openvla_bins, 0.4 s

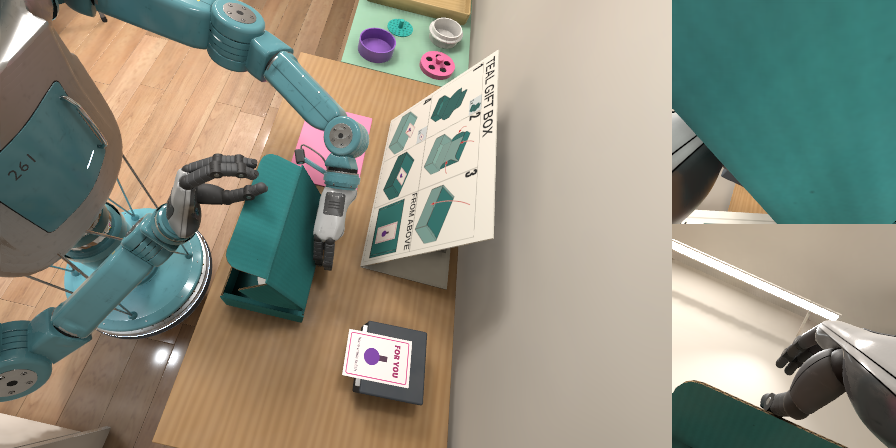R -116 -62 471, 98 -17 2, -5 -39 -92, 39, tips 16 20 124, 21 74 126, 4 74 125. L -22 57 663, -7 69 72, 12 -71 69, 25, tips 14 -27 124, 21 -66 125, 4 -66 125. Base. Camera 691, 12 -42 -90

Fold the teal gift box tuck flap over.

121 136 146 131 142 122 130 128 127 128 128 128 128 128 128 128 128 128 128 128 128 128 66 128 128 128 128 128 128 128 128 128 128 128 128
